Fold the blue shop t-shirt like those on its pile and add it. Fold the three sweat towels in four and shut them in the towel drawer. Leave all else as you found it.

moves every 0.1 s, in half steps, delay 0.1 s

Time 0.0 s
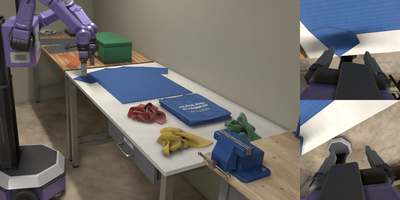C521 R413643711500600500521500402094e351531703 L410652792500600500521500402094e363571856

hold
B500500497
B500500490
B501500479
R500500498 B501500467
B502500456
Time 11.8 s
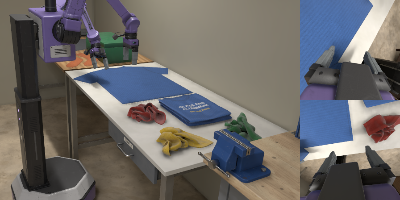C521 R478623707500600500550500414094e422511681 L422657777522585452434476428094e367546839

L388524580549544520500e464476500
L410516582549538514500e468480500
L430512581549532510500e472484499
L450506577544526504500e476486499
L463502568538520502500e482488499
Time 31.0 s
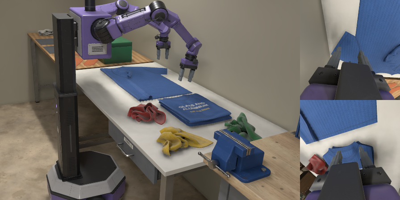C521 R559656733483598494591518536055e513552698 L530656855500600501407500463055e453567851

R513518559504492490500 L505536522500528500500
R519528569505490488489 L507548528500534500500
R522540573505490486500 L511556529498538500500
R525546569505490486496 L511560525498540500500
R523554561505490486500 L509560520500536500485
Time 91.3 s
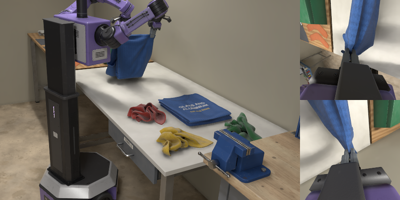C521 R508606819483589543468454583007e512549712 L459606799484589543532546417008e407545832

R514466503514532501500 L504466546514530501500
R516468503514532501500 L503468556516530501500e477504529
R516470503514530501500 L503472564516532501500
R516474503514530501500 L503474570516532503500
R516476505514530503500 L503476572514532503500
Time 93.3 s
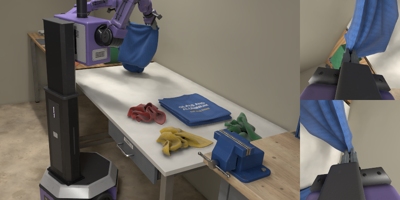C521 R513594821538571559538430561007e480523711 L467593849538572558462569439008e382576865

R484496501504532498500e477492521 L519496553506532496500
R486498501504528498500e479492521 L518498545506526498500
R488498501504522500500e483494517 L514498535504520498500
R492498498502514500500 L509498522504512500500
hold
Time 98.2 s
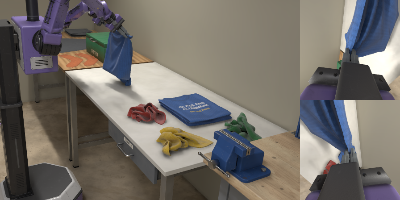C521 R471593738563570534561428533007e406522648 L445593785564569534439572467008e359589823

hold
hold
hold
hold
hold
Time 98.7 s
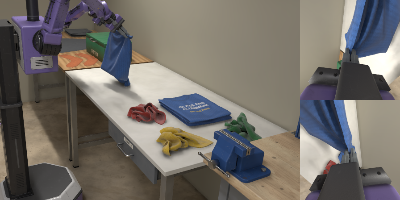C521 R471593738563570534561428533007e406522648 L446593785564569534439572467008e359589823

hold
hold
hold
hold
hold
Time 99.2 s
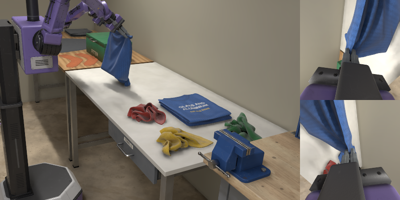C521 R471593738563570534561428533007e406522648 L446593785564569534439572467008e359589823

hold
hold
hold
hold
hold
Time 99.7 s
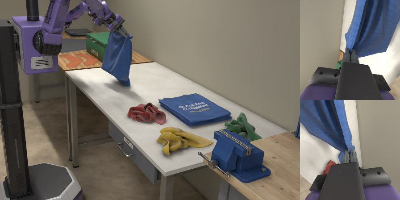C521 R471593738563570534561428533007e406522648 L446593785564569534439572467008e359589823

hold
hold
hold
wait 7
R510484506e516506493 L510484506
R523468513502500498500e535514488 L525470513502500498500
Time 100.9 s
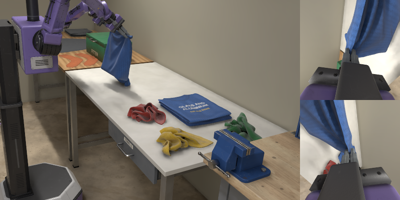C521 R472593738563570534561428533007e407522648 L446593785564569534439572467008e359589823

R539450522504500496500e555524485 L541450522504500496500
R551442528504500494500e568530489 L553442527504500494500
R562444531504500492500e566532499 L562442531504500494500
R566450533504500492500e553528513 L564450535504500494500
R568466537504500492500e541522528 L568466537506500494500
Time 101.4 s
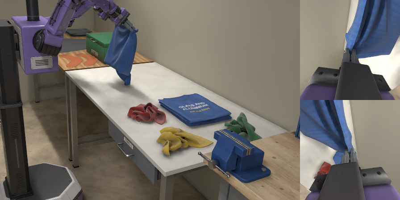C521 R482582744566566536558425532007e419528647 L457582791565567536442575468008e365586820

R572478539504502492500e536520538 L572480541506500492500
R580490544506502492500 L580490544504502492500
R590496548 L591496550504502492500e533508474
R599500551506500494500 L597498551504502492500e539508468
R601500551504498492500e537540568 L599500553506500492500
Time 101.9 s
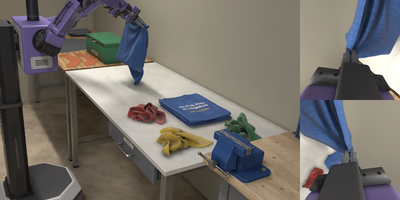C521 R499579753569563537555422529007e427533657 L473579800569563537445578470008e372587814

R593500550504498492500e533540564 L593502550506500492500
R580498544504500492500 L580500544506500492500
R558498533504500492500 L560500533504500492500
R539504522504500494500 L539506522504500494500
R521528511504500494500 L521528511
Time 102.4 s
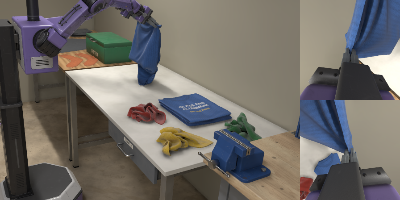C521 R515580762571559538552419528007e433541668 L489580809571559539448581472008e378586808

R508556504 L508556504e490534510
R500580500e500506508 L500580500e485548517
R496590498e504508510 L496592498500500498500e481552519
R486590493 L486590493e475550523
R473584485 L473584485e471546525
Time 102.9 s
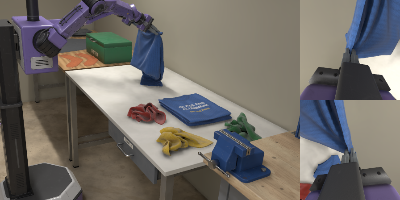C521 R515595762572557539550418527007e434543670 L490595809572558539449582472008e376594811

R461576478 L461578478e465544528
R453572476 L453572474e465542526
R451572474 L453572474e463540524
R453574476500500502500 L455574476e463538522
R455574476498500504500 L457574476500500502500e467536518
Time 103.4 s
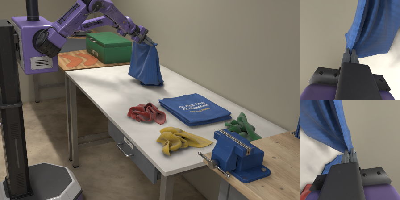C521 R506611757572557539550418527007e431540671 L481611804572557539450582472008e368603816

R455572476 L455574476498500504500e467536516
R451568472 L451568474
R447562471498500502500 L447560471498500504500
R440556469498500504500 L440556469
R438552467 L436552467498500504500e465524514
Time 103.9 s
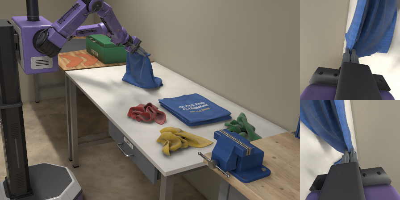C521 R496625752571559538552419529007e431540670 L471625799571559538448581472008e361609819

R436550465 L434550465e465526512
R434550463498500502500 L434550463498500504500e466526510
R434550465498500504500 L434550463e466524510
R434550465 L436550465500500504500e466522510
R436552467 L436552467e466522508
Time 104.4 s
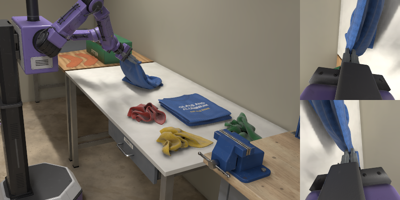C521 R484634745570561538554421529007e432540668 L459634792570561538447579471008e355613821

R436554467498500502500 L438554467498500504500e468522506
R438556467 L438556467e468524504
R438556467498500504500 L440556467498500504500e472524501
R440556469 L440556467e470524501
R440556469498500504500 L440556469498500504500e470524499
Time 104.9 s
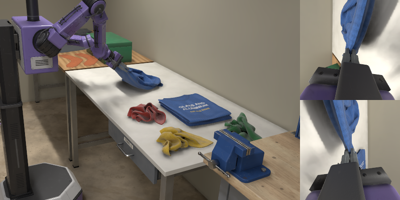C521 R470647738568563537555422530007e435543669 L445647784568563537445578470008e347619822

R440558469 L440558469
R440558469498500502500 L440560469
R440560469498502502500 L440560469498500504500
R442560469498502504500 L442560469
R442562469498500504500 L442560469498500504500
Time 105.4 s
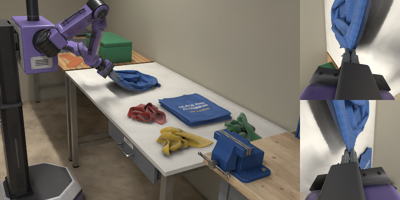C521 R458659731567564536557424531007e439550674 L432659778567565536443576469008e341623822

R444562469498500504500 L445562471498500504500e474528491
R445562471 L445562471498500504500e473530489
R447562473498500502500 L447562471498500504500
R455552476498500502500 L455554474
R465540482 L467540482
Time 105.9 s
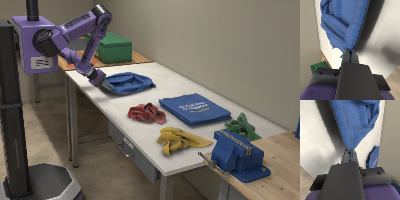C521 R448671726566566536558425531007e441559681 L422671772566566536442575468008e337628821

R479524489500500502500 L479524489
hold
L496504498500500502500
L500500500
hold
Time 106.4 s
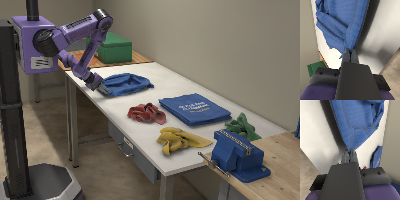C521 R444675724565567535559426532007e442564684 L419675770565567536441574468008e336630820

hold
hold
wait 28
R506492502500500500511 L504494502500500500511
R510486504498500502526 L510486506498500500526
R510478504496500506500 L510478506496500506500
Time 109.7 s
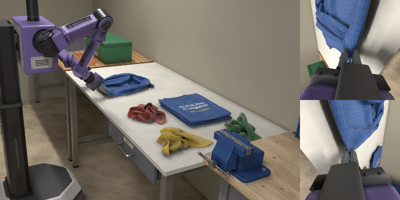C521 R445674724565567535559426532007e442563683 L419674771565567536441574468034e336629820

R504476502493500514529 L504474502493500512503
R490474494487500523500 L490474494489500523500
R475476487483500531532 L475476487483500529500e506492504
R465478482482500535500 L467478482482502535500e508492504
R463480482482500537500 L463480480480502537504e510492502
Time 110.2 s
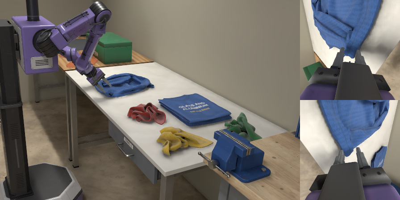C521 R443669722554579528570439538039e439552676 L417669770554579529431561462037e337627821

R469482485482500537500 L471482483482500537500
R479484489480500537500 L481484489482500537500
R490486494480500537500 L492486494482500537500
R498486500480500537503 L498486500480500537500
R504486506482500537500 L502488502480500537500e530482501
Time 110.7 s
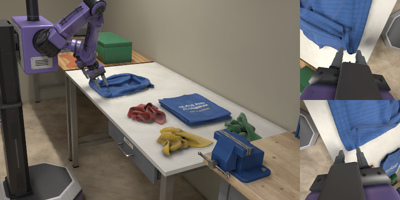C521 R438666720531594515582465545040e434542670 L413666767531594517418535456041e342624822

R508486510482500537500 L508488506480500537500e532484498
R515488511482500537500 L514490507480500537500e536484496
R519490511482500537500 L520490509480500535500e538482494
R518494509484500533500 L522490509483500531500e536484494
R516496507487500525500 L518494509487500523500
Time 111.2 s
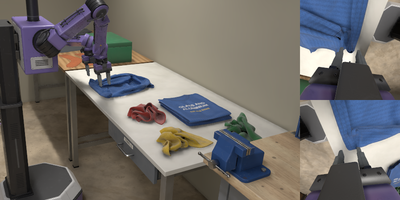C521 R441663722509600504588490547042e439546664 L416664769508600504412509453041e348621821

R508498506493500516500 L512496505493500514500
hold
hold
R500500500
hold
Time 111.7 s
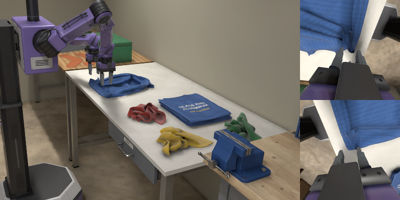C521 R443663723499600500588501547042e443551661 L418663770500600500412500453041e352619821

hold
B504500502
B515500509
B530501520
L504504506 B545501532
B555502538
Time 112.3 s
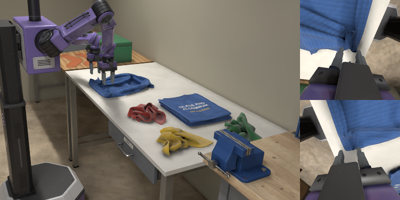C521 R448662729500600500587500550042e454551671 L422662775500600501413501450041e356619826

B559502538
R500500504 B556502537
B548502532
B536502525
B521501513
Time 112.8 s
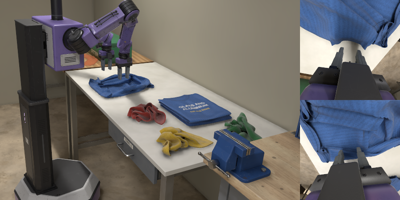C521 R468663759499600499580501560042e479552699 L436663801500600500420500439041e362619841

R496496494 L498496496
hold
hold
R500500498
hold
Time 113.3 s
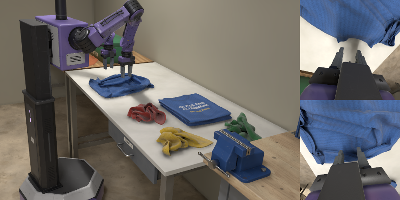C521 R469663761500600500579500562042e480551700 L436663803500600500421500438041e363619842

hold
hold
hold
R500494508500492500500 L494496494500502500500
R503490518500482500500 L490496492
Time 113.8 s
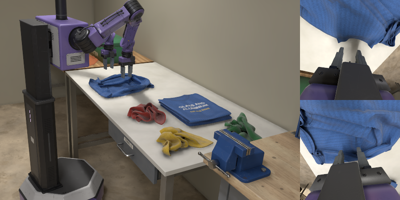C521 R470663761500600500579501561042e480552700 L437663803500600500421500439041e364619842

R506486532500472500500 L483494489500504500500
R506482540500464500500 L479492483500506500500
R506482546500460500500 L479490479500508500500
R506484548500458500497 L479492477
R506488550502458500500 L481494477500506500500
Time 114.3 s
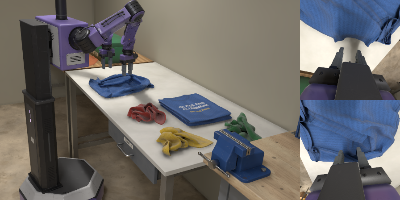C521 R471660768500600499563501577042e481554703 L433661800500600500419500442041e362618843

R505492552502458500500 L481496475500506500500e496504500
R503494552502458500500 L481496473500508500500e500506498
R503494554500458500500 L481498471500508500500
R503496556502458500500 L483498471500508500500
R503498556502458500500 L483498471
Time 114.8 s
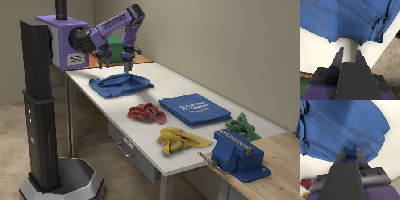C521 R472658779500600500537501593039e482560709 L429661795500600500416500446041e362618843

R501500556502458500500 L485498471500506500500
R501500558500458500500e498538536 L484500469500506500500
R499506560500458500500 L484504469500506500500
R499514560500458500500 L486510467
R499526562502458500500 L488516465500504500500e510518490
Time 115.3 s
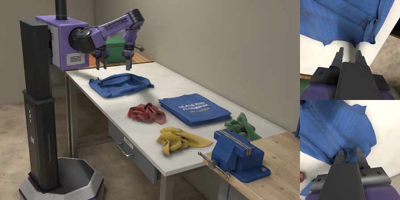C521 R472658791500600500507500600039e481568717 L426661788500600500414501449041e364618843

R497536564502458500500 L490522460
R497546566502458500500 L490528458500504500500
R495550566502460500500 L492530458500504500500
R495546556502466500500 L494526464
R496536542502474498500 L495520472
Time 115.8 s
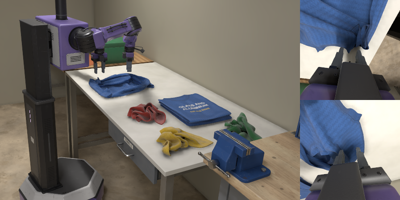C521 R471666803499600500480500598039e478578726 L424665781500600501413501451041e366622840

R497522526502484498500 L497512484
hold
hold
hold
hold
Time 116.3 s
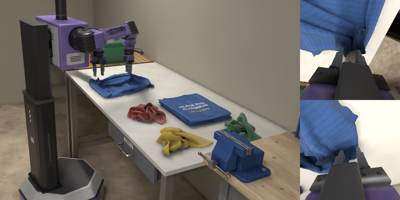C521 R470670809500600500468500595039e474584731 L424668778500600500412501452041e368624839

R506510500500498500500 L498508498
R510520500500496500500 L494518496498502502500e490518494
R514530499500494500500 L492530496
R512536501500494500500 L494538498
R510538502 L496544498
R504536502 L496546498
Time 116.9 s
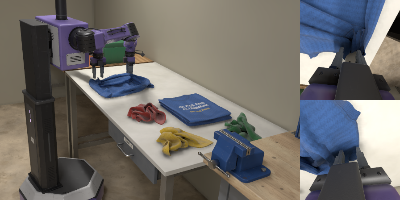C521 R473675809500600500466500594039e474588732 L423673777499600500412499453041e365628837

R502528500 L498540498e483524489
R500518500 L498532500e485522489
R502510500500500500497
R500504500500500500508
R500502500500500500490 L500502500
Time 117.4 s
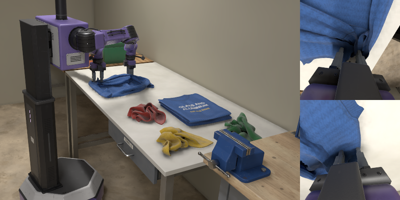C521 R473680809500600500465500594036e473590733 L422680777499600500412499453041e363631836

hold
R500500500500500500509
hold
hold
hold
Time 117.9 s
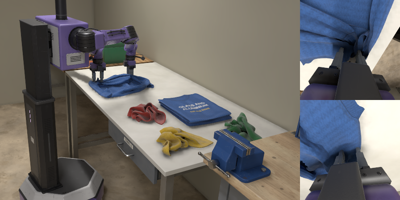C521 R473680809500600500465500594037e473590733 L422680777500600500412499453041e363631836

hold
hold
L500502500500500500494
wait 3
L500500500500500500494
L502500500
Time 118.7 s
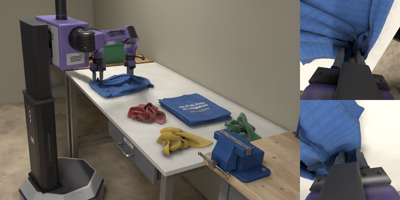C521 R473680809500600500465500594037e473590733 L422680777500600500412500453029e363631836

L502500500500500500494
hold
L502502502
L502502502500500500494
hold
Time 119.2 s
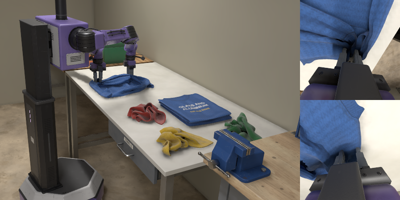C521 R473680809500600500465500594037e473590733 L423680777500600500412500453018e363631836

hold
hold
L502500500500500500493
hold
hold
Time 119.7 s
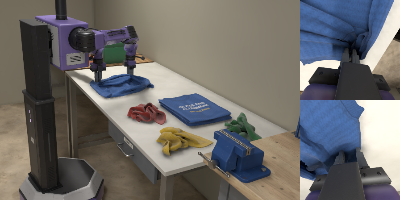C521 R473680809500600500465500594037e473590733 L423680777500600499412500453012e363631836

L502502502
L502502502500500500496
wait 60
R500502500
R500504500
R500506500
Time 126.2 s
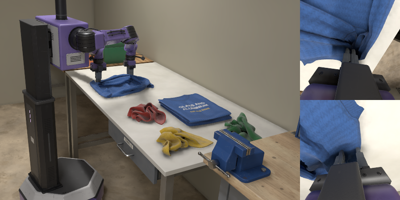C521 R473680809500600500465500594037e473591733 L423680777500600499412500453006e363631836

R500506500
R500508500
R500508500
R500508500
R502506500
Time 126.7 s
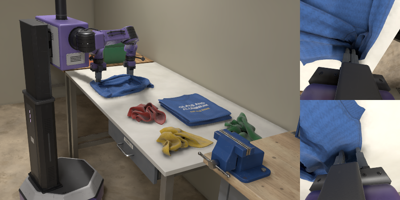C521 R473682809500600500465500594037e473591733 L423680777500600499412500453006e363631836

R502506500
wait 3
R500506500
R500506500500500500496
hold
R502504498500500500494
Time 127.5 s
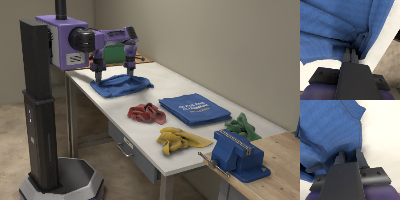C521 R473682809500600500465500594033e473592733 L423680777500600499412500453006e363631836

R502504498
R502504496500500500496 L502500502
R502506496
R504506494500500500496
hold
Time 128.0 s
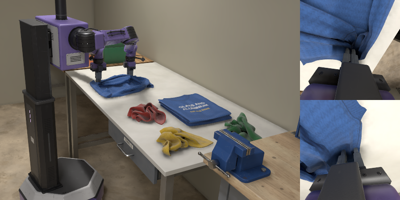C521 R473682809500600500465500594021e473591733 L423680777500600499412500453006e363631836

R504504494500500500495
hold
R504506494500500502496
L500502500
R502506494500500502496
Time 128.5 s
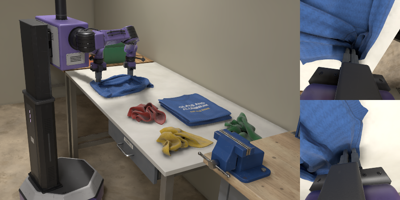C521 R474682808500600500465500594013e474591732 L423680777500600499412500453006e363631836

R502506494500500500500
R502506494500500500497
R504506494
R504506494
R504506492
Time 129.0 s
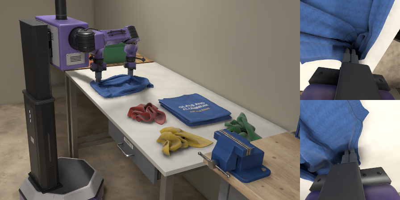C521 R474682807500600500465500594005e475590731 L423680777500600499412500453006e363631836

hold
R502508494
hold
R502506496
hold
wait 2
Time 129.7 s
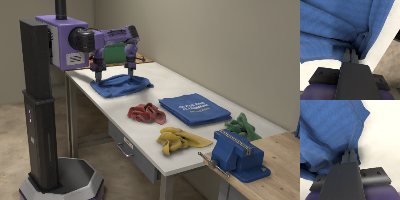C521 R474682806500600500465500594005e475590731 L423680777500600499412500453006e363631836

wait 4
R504492498500502500500 L502490502
R506474496498504500500 L502476502
R510452492498508500500 L504458504502500500500
R512436489498510500500 L504446502502500500495e521472511
R513430485500512500500 L506440504e523470511
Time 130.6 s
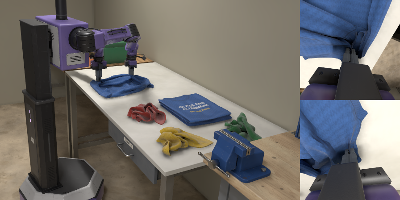C521 R475676805500600500468500595004e477585729 L424674778500600500412500453004e365628837

R517430485502516500500 L508438504502502498500
R523432481502520498500 L512440507
R529434479504524496500 L518440509504502496500
R533436474504524494500 L523440511504502494500e522464509
R537438470504526494500 L527440513504502494500e522466507
